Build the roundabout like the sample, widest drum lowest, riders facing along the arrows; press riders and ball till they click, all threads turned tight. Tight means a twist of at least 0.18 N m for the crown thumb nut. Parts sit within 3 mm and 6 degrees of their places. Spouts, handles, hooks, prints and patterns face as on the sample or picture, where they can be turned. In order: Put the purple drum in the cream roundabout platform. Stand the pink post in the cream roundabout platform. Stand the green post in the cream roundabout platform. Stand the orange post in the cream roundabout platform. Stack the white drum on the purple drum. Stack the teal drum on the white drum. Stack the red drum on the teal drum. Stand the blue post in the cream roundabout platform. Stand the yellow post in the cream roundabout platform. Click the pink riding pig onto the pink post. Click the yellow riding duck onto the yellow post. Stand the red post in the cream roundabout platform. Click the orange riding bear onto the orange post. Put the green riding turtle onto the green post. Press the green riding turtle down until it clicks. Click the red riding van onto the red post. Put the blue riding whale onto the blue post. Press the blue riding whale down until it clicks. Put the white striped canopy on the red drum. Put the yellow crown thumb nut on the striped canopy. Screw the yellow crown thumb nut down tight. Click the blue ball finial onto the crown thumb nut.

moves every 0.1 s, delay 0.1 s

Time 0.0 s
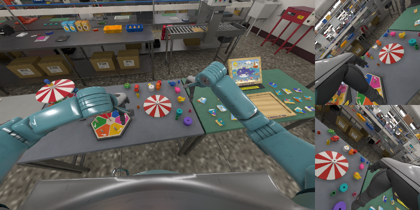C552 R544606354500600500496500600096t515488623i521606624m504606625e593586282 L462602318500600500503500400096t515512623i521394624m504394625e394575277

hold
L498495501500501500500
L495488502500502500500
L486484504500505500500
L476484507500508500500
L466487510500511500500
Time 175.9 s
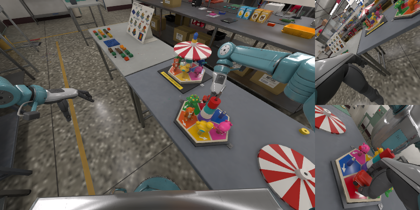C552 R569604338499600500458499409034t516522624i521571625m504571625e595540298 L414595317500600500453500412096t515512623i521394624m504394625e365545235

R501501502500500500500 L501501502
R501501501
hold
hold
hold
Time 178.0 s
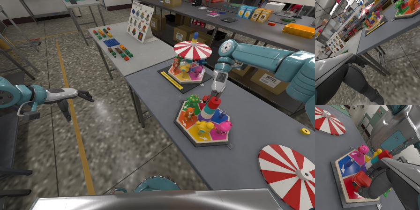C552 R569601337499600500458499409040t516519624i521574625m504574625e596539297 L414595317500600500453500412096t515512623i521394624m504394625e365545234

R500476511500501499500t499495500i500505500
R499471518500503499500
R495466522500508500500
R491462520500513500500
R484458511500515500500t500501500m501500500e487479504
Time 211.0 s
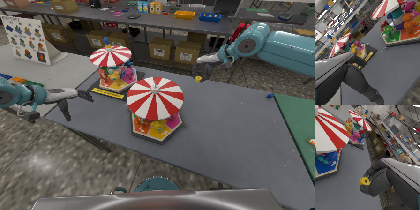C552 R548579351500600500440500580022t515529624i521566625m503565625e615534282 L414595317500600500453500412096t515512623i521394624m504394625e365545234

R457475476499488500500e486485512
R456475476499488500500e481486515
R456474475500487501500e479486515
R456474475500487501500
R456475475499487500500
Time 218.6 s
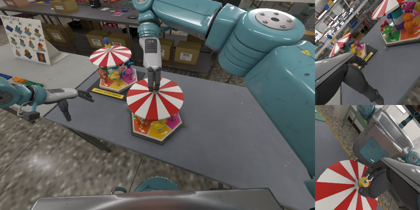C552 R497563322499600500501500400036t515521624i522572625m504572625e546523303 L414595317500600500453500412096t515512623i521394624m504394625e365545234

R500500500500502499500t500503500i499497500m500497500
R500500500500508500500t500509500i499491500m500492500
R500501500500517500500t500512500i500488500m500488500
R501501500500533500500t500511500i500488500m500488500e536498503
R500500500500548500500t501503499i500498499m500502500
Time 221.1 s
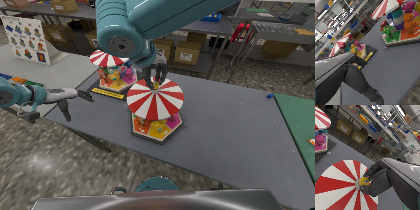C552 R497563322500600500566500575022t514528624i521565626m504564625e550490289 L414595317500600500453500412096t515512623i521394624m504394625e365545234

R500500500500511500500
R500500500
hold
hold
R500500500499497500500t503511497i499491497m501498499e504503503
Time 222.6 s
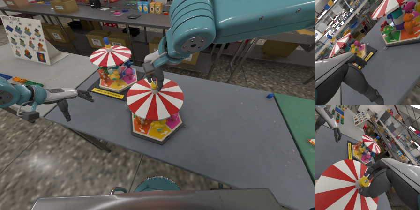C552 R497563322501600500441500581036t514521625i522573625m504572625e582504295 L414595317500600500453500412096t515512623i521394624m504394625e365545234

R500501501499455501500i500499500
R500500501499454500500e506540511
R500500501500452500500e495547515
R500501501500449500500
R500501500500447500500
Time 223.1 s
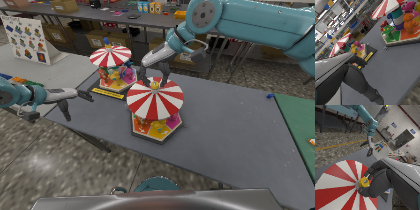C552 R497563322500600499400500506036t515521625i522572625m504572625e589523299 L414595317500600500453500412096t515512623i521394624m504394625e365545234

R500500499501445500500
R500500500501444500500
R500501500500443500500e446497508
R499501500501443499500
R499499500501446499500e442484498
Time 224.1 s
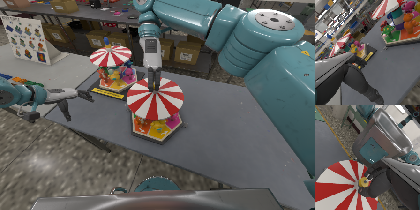C552 R497563322499600499501499400036t515521625i522572625m504572625e546523303 L414595317500600500453500412096t515512623i521394624m504394625e365545234

hold
R500501500501508500500t500504500i500497500m500497500
R500501500501518500500t500510500i500491500m500491500
R501500500500534500500t500513500i500488500m500488500e535497504
R500500500500548500500t500512500i500488500m500488500
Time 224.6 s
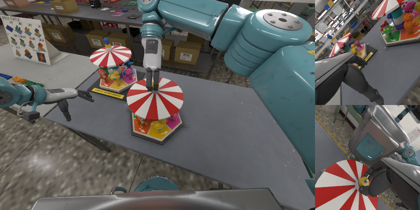C552 R497563322500600500482500402025t515526625i522567626m504567625e550523304 L414595317500600500453500412096t515512623i521394624m504394625e365545234

R500500500500555500500t501504498i499498498m500502499
R500500500500556501500t502511496i499495497m501502498e559492492
R500501501500556501500t503516494i498492496m501500497
R500499500500556501500i499491497e544477483
R500499500500553501500t502516496i499488497m500495499
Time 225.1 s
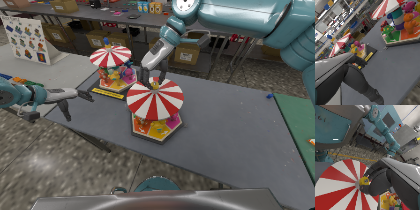C552 R497563323501600501407501463022t515528624i521567625m504565624e578519302 L414595317500600500453500412096t515512623i521394624m504394625e365545234

R499499500500550501500t502515496e520462478
R499499500500546501500
R499499500500542501500e490447474
R499499500500540501500e473440469
R499499500500540501500
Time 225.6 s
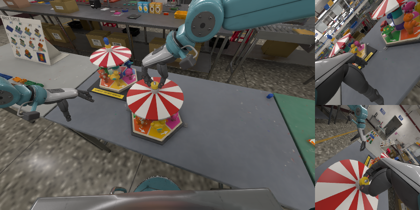C552 R497563322501600500412500547022t515528624i522566625m504564625e585497290 L414595317500600500453500412096t515512623i521394624m504394625e365545234

R500499500499541501500e459457471
R500500500499543500500e467478485
R500500501500548500500e474497501
R500500501501553500500e474510514
R500499501501556501500e471519522
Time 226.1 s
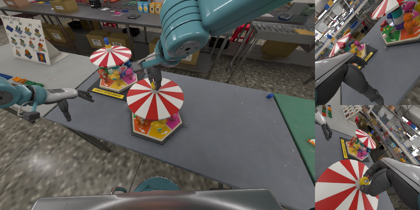C552 R498563322501600500473500596022t515528624i522566625m504564625e567480279 L414595317500600500453500412096t515512623i521394624m504394625e365545234

R500499501500556501500e467523523
R500500501500556500500
R500500500500553500500t503516495m500497499e462520512
R500499500500539500500e476523514
R500500500499524500500e488518511
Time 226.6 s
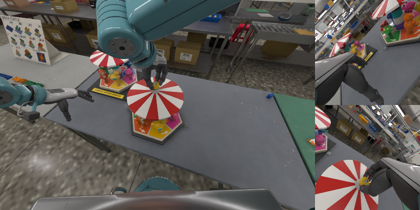C552 R498563322500600500566500575022t515528624i522566625m504564625e549489288 L414595317500600500453500412096t515512623i521394624m504394625e365545234

R500499500500511500500
hold
hold
hold
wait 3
R500499500500498500500t503511497i499492498m500498499e504503503
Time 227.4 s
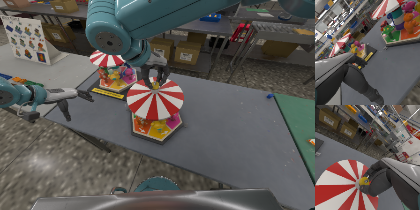C552 R497563322500600500576500565022t515528624i522566625m504564625e546494291 L414595317500600500453500412096t515512623i521394624m504394625e365545234

R500498500500492500500t501503500i500498500m500499500e509504505
R500499500499474500500t500499500i500501500m500501500
R500499500499455500500t499499500i500501500m500502500
R500500500500446500500t499499500i500502500m500502500
R500500500500445501500t499498500i500502500m500503500
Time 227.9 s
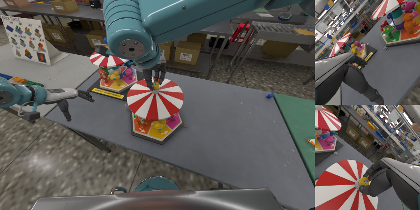C552 R497563323500600500538500593026t516526625i522568626m503566625e555495293 L414595317500600500453500412096t515512623i521394624m504394625e365545234

R500500500500445501500t499495500i500505500m500505500
R501500500500445500500m500505500
R501501500499446500500t500497500e545524500
R500501500499448500500m501502500
R500500500500452500500
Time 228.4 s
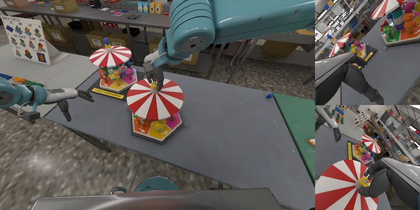C552 R497563322501600500441501581036t515521625i522573626m503572625e582504295 L414595317500600500453500412096t515512623i521394624m504394625e365545234

R500500500500454501500
R500500501500454500500e506537510
R500500501500452500500e495547515
R500501500500449500500
R500502500500447500500
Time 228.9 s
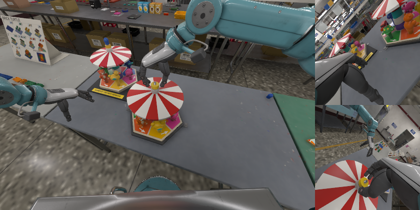C552 R497563322500600500400500506036t515521625i522573626m504572625e589522299 L414595317500600500453500412096t515512623i521394624m504394625e365545234

R499500500500445500500
R499500500500444500500
R500500500501444500500e446496509
R500500500501444499500
R500500500501446499500e442486499
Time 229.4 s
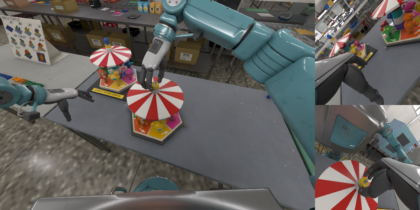C552 R497563322499600499443499418036t515521625i522573626m504572625e567531305 L414595317500600500453500412096t515512623i521394624m504394625e365545234

R499501500501455499500e452482495
R500499500502467499500e467478493
R501499500502483499500
R501499501501495499500
hold
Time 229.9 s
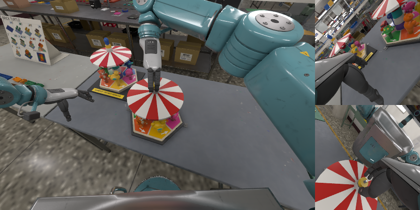C552 R497563322500600500500500400036t515521625i522573626m504572625e547523304 L414595317500600500453500412096t515512623i521394624m504394625e365545234

hold
hold
hold
R500501500
R500501499500499500500
R500501499
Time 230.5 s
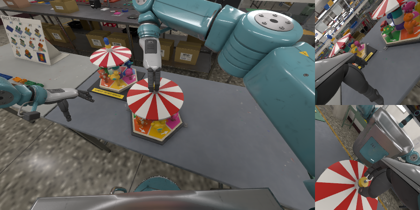C552 R497563323500600500500500400036t515521625i522573626m504572625e546523303 L414595317500600500453500412096t515512623i521394624m504394625e365545234

R500500500500500500500
hold
Rt500502500i500497500
R500500500500505500500t500507500i500492500m500494500
R500500500500513500500t500513500i500487500m500488500
R500501500500527500500t500513500i500487499m500488500e528497503
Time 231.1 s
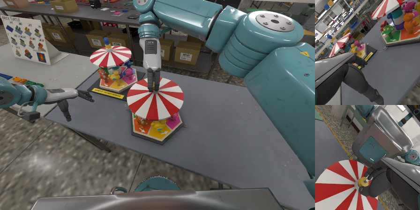C552 R497563322500600500495500400029t515525625i522568626m504569625e547523304 L414595317500600500453500412096t515512623i521394624m504394625e365545234

R500501500500542500500t501502499i499497499m500498500
R500501500500552500500t502508497i499494497m500503499e556496500
R500501500500556501500t503514495i498491496m500501498
R500500500500557501500t503518495i499488496m500498498e557489489
R500500500500556501500
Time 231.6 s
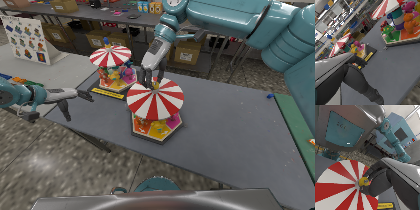C552 R497563322501600501421501438023t514527624i521565626m504565624e570521303 L414595317501600500453500412096t515512623i521394624m504394625e365545234

R500500500500554501500i499487496e537472481 Le500500500
R499500500500551501500t504516496
R499500500500548501500e510456477
R499499500499544501500
R499500500499541501500e479443471
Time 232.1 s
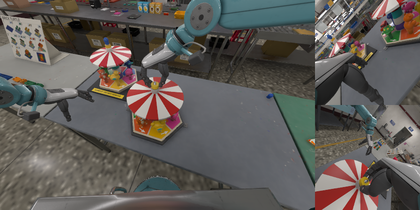C552 R497563322501600501404501528022t513527624i521565626m504564624e587505293 L414595317500600500453500412096t515512623i521394624m504394625e365545234

R499500499500540501500
R499500499500540500500
R500500500500540500500e457464473
R500500500500545500500t506516496e466484489
R499500500500552500500e472502506
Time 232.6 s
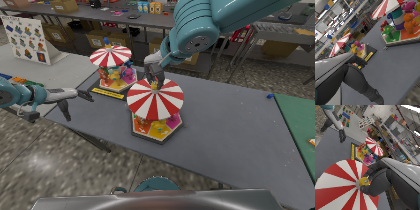C552 R498563322501600500448500585022t513528624i521565626m504565624e570478278 L414595317500600500453500412096t515512623i521394624m504394625e365545234

R499500500500556500500e472514518
R499500500500557500500e471523525
R499500500500557500500e466526524
R499500500500556500500e465529522
R499500499500545500500e473528519
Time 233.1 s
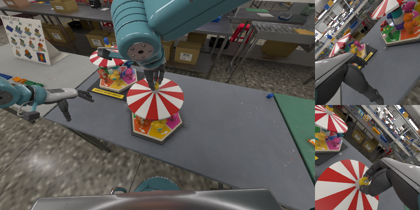C552 R497563323500600500546500589022t515527624i521565626m504564624e554485285 L414595317500600500453500412096t515512623i521394624m504394625e365545234

R499500499499530500500e484523515
R499500499499516500500
hold
hold
R499500500499498500500t504515496i499488497e504505504
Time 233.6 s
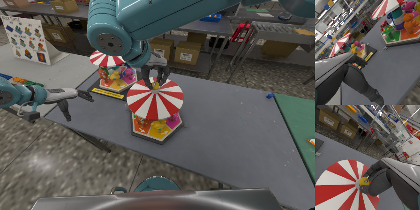C552 R497564323500600501576500565022t514528624i521565626m504564624e546494291 L414595317500600500453500412096t515512623i521394624m504394625e365545234

R499500500499492500500t502507499i500495499m500499500e508505505
R500500500500474500500t500499500i500500499m500501500e523505507
R500500500500455500500i500501500
R500500500499446500500t500498500i500501500m500502500
R500500500499445500500t500498500i500502500m500502500
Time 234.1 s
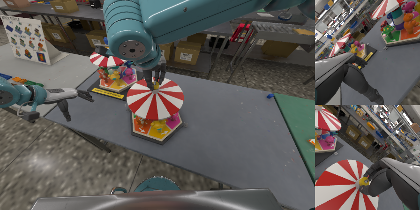C552 R497563322500600500538500593026t515526625i521567626m504566624e556496294 L414595317501600500453500412096t515512623i521394624m504394625e365545234

R500500500500445500500t500496500i500503500m500504500e553512501
R500500499500445500500t500496500i500505500m500505501
R500500499500446500500
R501501500499449500500i500502500e537525500
R501501501499452500500m500501500
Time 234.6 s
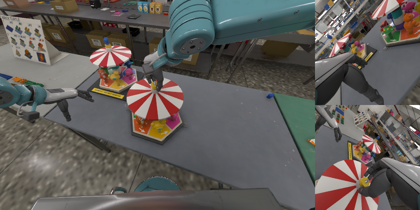C552 R497563322501600500441500581035t515522625i521572626m504571625e582504295 L414595317500600500453500412096t515512623i521394624m504394625e365545234

R500500501500454501500
R499500501500454501500e508539510
R500500501500452500500e495547515
R501501501500449499500
R500501500500447500500
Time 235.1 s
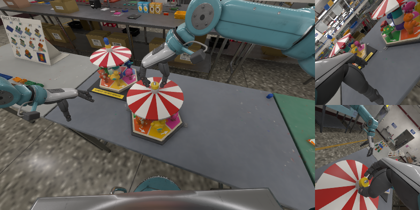C552 R497563322500600500400500506036t515521625i521572626m504572625e589522299 L414595317500600500453500412096t515512623i521394624m504394625e365545234

R499500500500445500500
R500500500500444500500
R500500500501444500500e446497509
R500500500501444500500
R500500499501446499500e443486499
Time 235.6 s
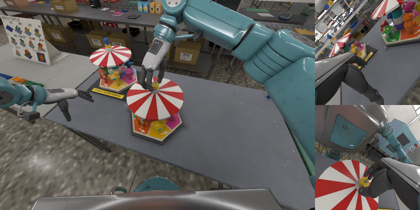C552 R497563322499600500443499418036t515521625i521572626m504572625e567531305 L414595317500600500453500412096t515512623i521394624m504394625e365545234

R499501499501455499500e453480495
R500499501502467499500e467478493
R501499501502482499500
hold
hold
